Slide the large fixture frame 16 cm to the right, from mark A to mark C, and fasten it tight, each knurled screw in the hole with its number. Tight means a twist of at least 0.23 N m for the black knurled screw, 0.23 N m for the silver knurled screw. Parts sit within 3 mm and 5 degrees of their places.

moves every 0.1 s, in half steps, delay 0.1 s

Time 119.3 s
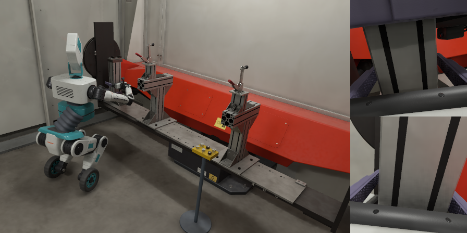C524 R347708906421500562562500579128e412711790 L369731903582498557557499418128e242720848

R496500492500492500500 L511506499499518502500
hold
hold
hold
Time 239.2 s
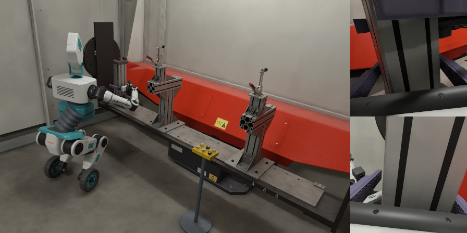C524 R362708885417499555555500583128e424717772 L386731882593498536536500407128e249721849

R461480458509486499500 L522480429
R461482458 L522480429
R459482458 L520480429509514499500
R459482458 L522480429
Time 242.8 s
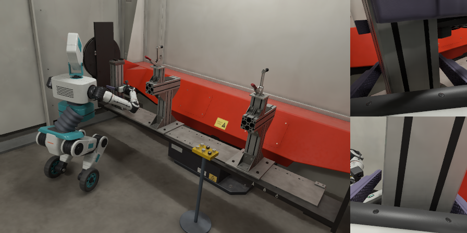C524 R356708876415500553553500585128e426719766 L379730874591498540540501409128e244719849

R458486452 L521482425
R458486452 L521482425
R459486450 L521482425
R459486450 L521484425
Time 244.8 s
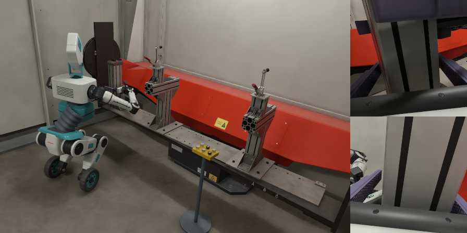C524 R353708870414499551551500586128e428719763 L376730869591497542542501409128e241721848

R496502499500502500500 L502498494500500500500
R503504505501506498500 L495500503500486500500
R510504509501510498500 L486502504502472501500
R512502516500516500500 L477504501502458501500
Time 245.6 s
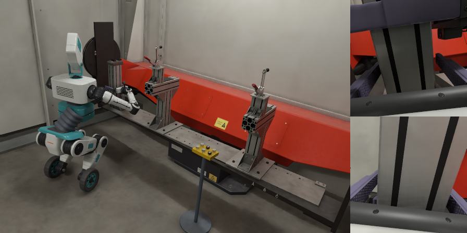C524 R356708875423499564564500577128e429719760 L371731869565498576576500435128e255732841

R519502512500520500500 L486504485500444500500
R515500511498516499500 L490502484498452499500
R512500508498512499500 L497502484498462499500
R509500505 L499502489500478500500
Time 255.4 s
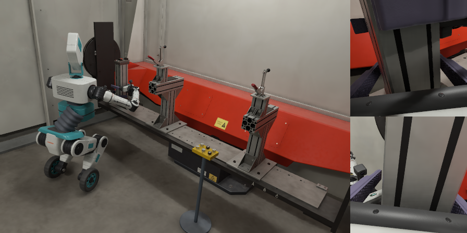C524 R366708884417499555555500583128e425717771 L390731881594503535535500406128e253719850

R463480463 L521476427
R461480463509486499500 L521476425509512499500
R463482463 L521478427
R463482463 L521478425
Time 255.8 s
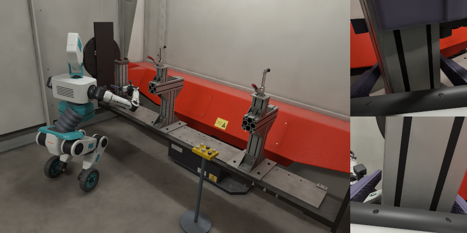C524 R365708883416499555555500584128e425717771 L390731880593503536536500407128e252719850

R462482461 L521478425
R462482461 L521478425
R462482461 L521478425
R462482461 L521478425
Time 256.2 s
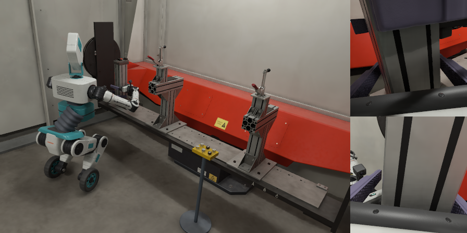C524 R365708882416499555555500584128e425718770 L389731880593503536536500407128e252719850

R462482461 L521478425
R462482459507486498500 L521478425
R462482459 L521478425509514499500
R461482458 L520478422
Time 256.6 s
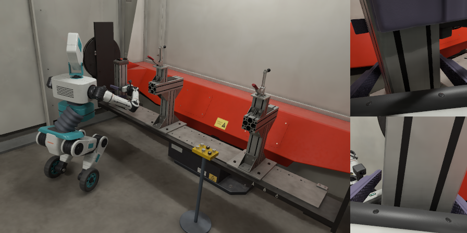C524 R365708882416499555555500584128e425718770 L389731879593503536536500407128e251719850

R461482458
R462482461 L521480425
R462482459 L522480423
R461482458 L522480423
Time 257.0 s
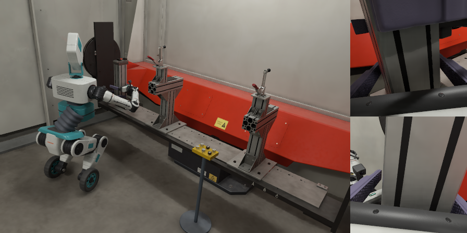C524 R364708881416499554554500584128e425718769 L388731878593503537537500407128e250719850

R461482458 L522480423
R459482456 L520480422
R460482454 L519480420
R460482454
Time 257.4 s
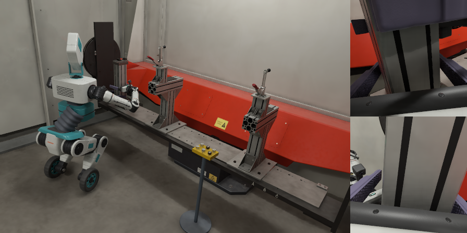C524 R364708880416499555555500584128e426718768 L388731878593503537537501407128e250719850

R459484456509486499500 L520480422
R461484457 L522480423509514499500
R461484457 L522480423
R461484457 L524480424
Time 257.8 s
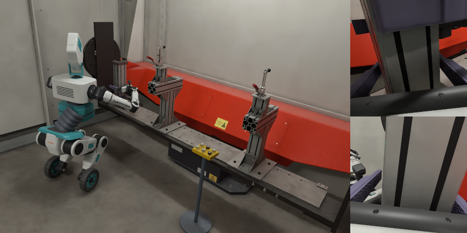C524 R363708879416499554554500584128e426718768 L387731877593503538538500407128e249719850

R461484457507486498500 L522480423
R461484457 L522480423
R461484457 L522480423
R461484457 L522480423
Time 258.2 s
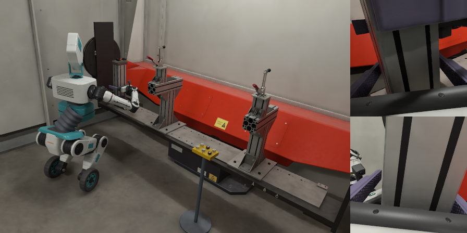C524 R362708878416499554554500584128e426718767 L386731876592502538538501408128e249719850

R461484457 L522482423
R462484455 L522482423508516500500
R460484454 L522482423
R460484454509486499500 L522482421
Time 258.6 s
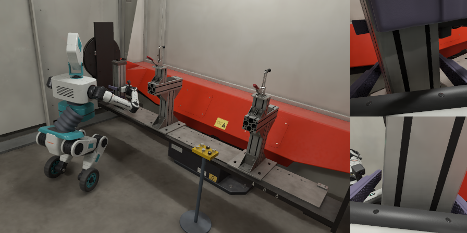C524 R361708877416499554554500584128e426718766 L385731875592503538538501408128e248719850

R460484454 L522482421507516498500
R460484454 L520482420
R460484452507486498500 L520482420
R460484452 L520482420
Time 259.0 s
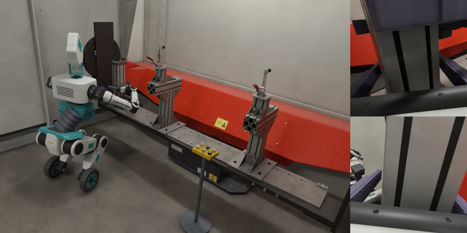C524 R361708876415499553553500585128e427719765 L384731874592502539539500408128e248719850

R460486452 L522482421
R460486452 L520482420
R460486452 L522482421508516500500
R462486453507486498500 L522482421
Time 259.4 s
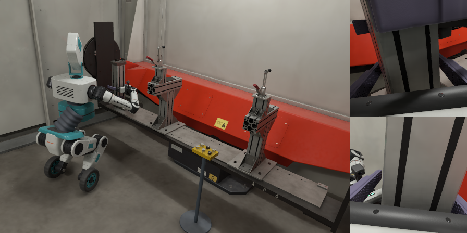C524 R360708875415499553553500585128e427719765 L383731872592502539539501408128e247719849

R462486453 L522482421
R460486452 L520482420
R460486452 L522482421
R460486452 L522482421
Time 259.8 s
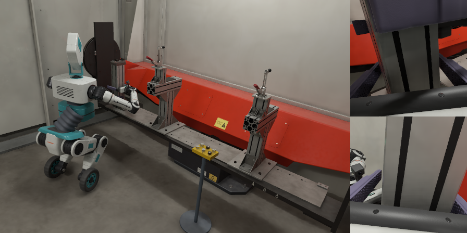C524 R359708873415499552552500585128e427719764 L383731871592503540540501408128e246719849

R462486453 L522482421
R462486453 L522482421
R462486453509486499500 L522482421
R462486453 L522482421506516500500
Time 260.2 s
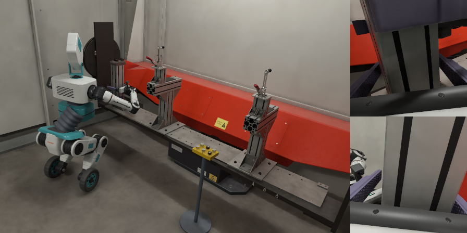C524 R358708872415499552552500585128e428719763 L382731870591503540540501408128e246720849

R461486450507486498500 L520482420
R461486450 L520482420
R460486448 L519482418
R460486448 L521482419
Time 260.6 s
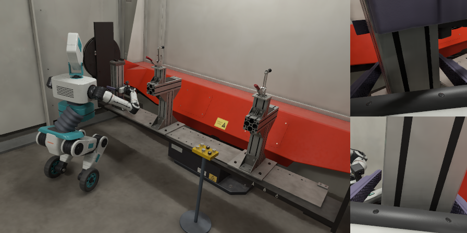C524 R358708871414499552552500586128e428719762 L381731869591503541541501409128e245719849

R461486450 L520482420
R460488448 L521482419
R462488448 L520484420
R461488450507486498500 L520484420507518498500
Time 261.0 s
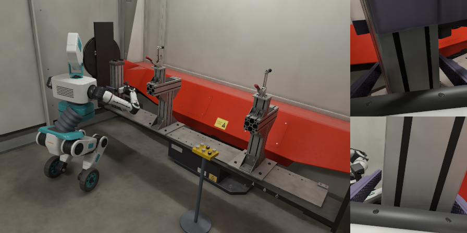C524 R357708870414499552552500586128e428719761 L380731868591503541541501409128e245720849

R461488450 L522484421
R463488451 L522484423
L524484424506518500500
hold
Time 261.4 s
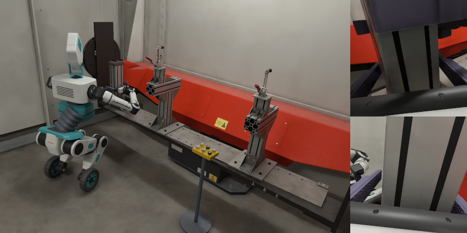C524 R356708869414499551551500586128e428719761 L379730867591502542542501409128e244720849

hold
hold
R483496480504494499500 L513492464504510499500
R495502496500500500500 L500498492500500500500
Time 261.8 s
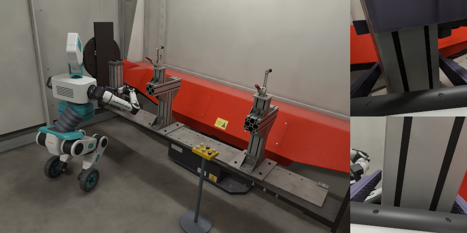C524 R356708868414499551551500586128e428719760 L379731866590502543543501410128e244720849

R503504505500506500500 L492502500499486502500
R508504509500510500500 L483504501502472501500
R510502514500516500500 L477504499502458501500
R509502518501518498500 L475502499500448500500
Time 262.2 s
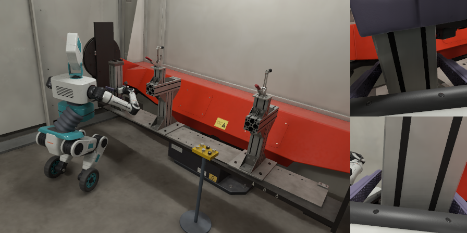C524 R357708869417499556556500583128e428720759 L377731866583503556556501417128e247724847

R516502517501520498500 L477502493500442500500e593552456
R518502516500522500500 L478504489500438500500
R519502514500522500500 L481504486500440500500
R519502512500520500500 L486504483500444500500
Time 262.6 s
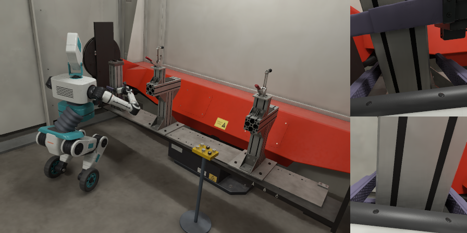C524 R360709873427500568568500573128e430719756 L372732865551503586586501449128e265735838

R518500510500518500500 L493502483500452500500
R514500509500514500500 L497502484498462499500e577508442
L499500489498478499500e541506462
R502500501
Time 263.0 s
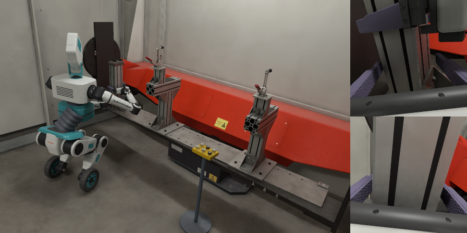C524 R363709876436500576576500564128e432717754 L370732861520503598598500480128e286739824

hold
hold
R511500505500504500500 L511500499500504500500
R522498511500506500500 L519500500501508498500
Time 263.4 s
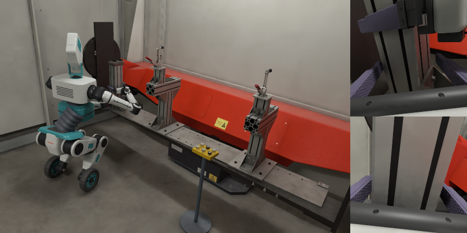C524 R363709876436500577577500564128e432717754 L371732861519503598598500481128e288739822

R529498513500508500500 L522498496501510498500
R538498518502510501500 L529498494500512500500
R543498522502512501500 L531498493501512498500
R549498524 L538498491501514498500
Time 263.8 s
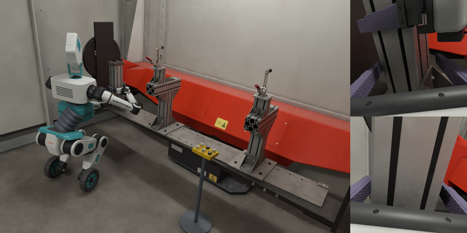C524 R364709876436500577577500564128e432717753 L371732861521503598598500479128e287739822

R555498525502514501500 L540498492
R556498528 L542498492500516500500
R560498529 L544498493
R561498532 L546498493
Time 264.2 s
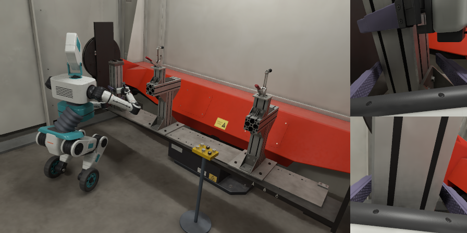C524 R364709876437500577577500563128e432717753 L371732862520503598598500480128e288739822

R563498532 L550498495
R567498533502516501500 L552498495499520497500
R567498535 L552498495
R567498535 L552498495
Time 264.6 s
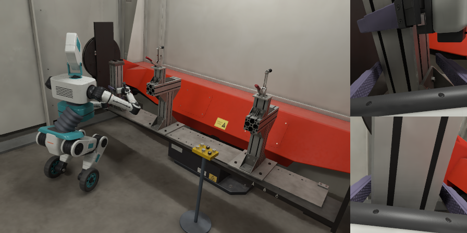C524 R365709877437500577577500563128e432717754 L372732863519503598598500481128e289739822

R568498538 L553498498501522498500
R570498538 L553498498
R572498537502518501500 L556498496
R572498537 L556496496
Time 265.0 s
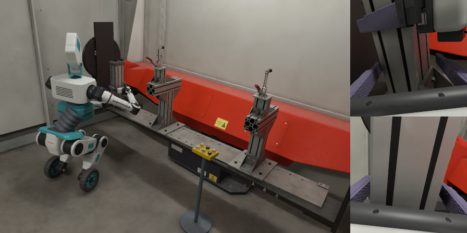C524 R366709878436500577577500564128e431718755 L373732864519503598598500480128e289738822

R572498537 L554496496
R572498537 L554496496
R572498537502518501500 L556496494501522498500
R574498538 L556496494
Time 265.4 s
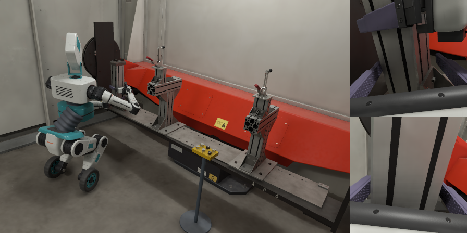C524 R367709879437500577577500563128e431718755 L374732865520503598598500480128e290738822

R574498538502518501500 L556496494
R574498538 L556496494500522500500
R574498538 L557496492
R574498538502518501500 L557496492
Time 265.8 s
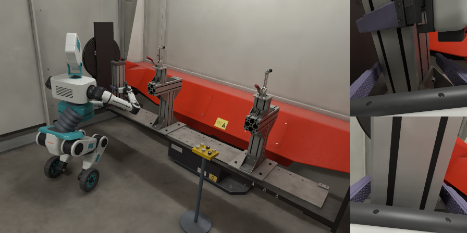C524 R368709880437501578578500563128e431718756 L376732867521503598598500479128e290737823

R574498538 L557496492499522497500
R576498538 L557496492
R576498538 L557496492
R577498536 L557496491501522498500
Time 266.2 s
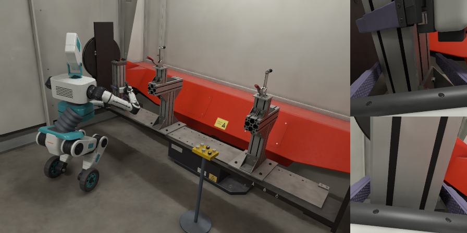C524 R370709882437501578578500563128e431718757 L377732868521503598598500479128e291737823

R575498536502520501500 L557496491
R575498536 L555496490
R575498536 L555496490
R575498536 L556496488
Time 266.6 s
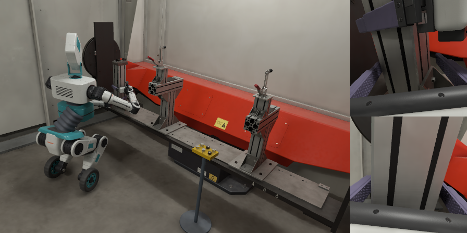C524 R371709883439501579579500561128e431718757 L378732870523503597597500477128e291736823

R575498536 L556496488501520498500
R577498536 L556496488
R577498536 L556496488
R577498536502520501500 L558496489
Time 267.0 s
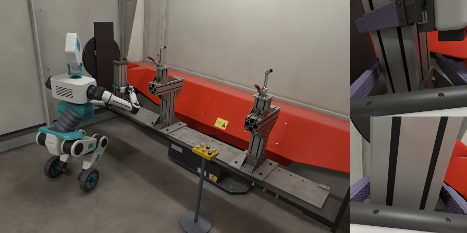C524 R372709884438501579579500562128e430718758 L380732871523503597597500477128e292735823

R577498536 L558496489498522499500
R577498536 L557496486
R575498534 L555496486501520498500
R573498533 L553494485
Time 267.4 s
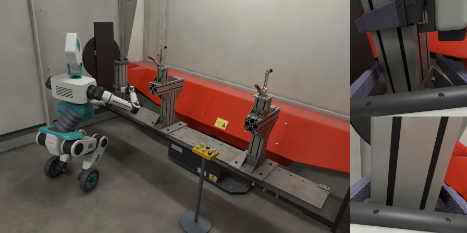C524 R374709886439501579579500561128e430718759 L381732872524503597597500476128e292735824

L552494482
hold
hold
hold
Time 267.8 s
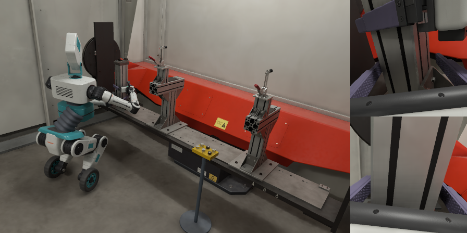C524 R375709886439501579579500561128e430718759 L382732873525503597597500475128e293735824

hold
R564498524 L545496476
R562498521 L544496474
R564498524
R566498525 L547494477
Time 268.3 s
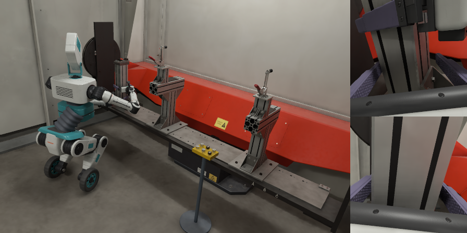C524 R375709886440501580580500560128e430718759 L382732873525503597597500475128e292735824

R567498527
hold
hold
R536498513502508501500e507488498 L524498489500508500500
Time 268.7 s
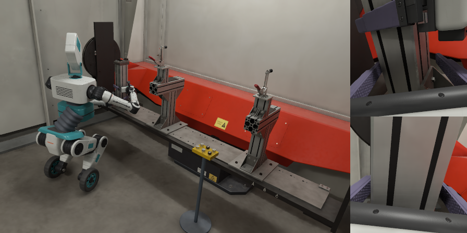C524 R375709886439501580580500561128e430718759 L382732873525503597597500475128e292735824

R508500502500502500500e509484499 L505500497500506500500
R497500495498496499500e502496501 L503500505501518498500
R494500492500490500500e494506505 L507500513503534499500
R483500493502484501500 L511498518503548499500
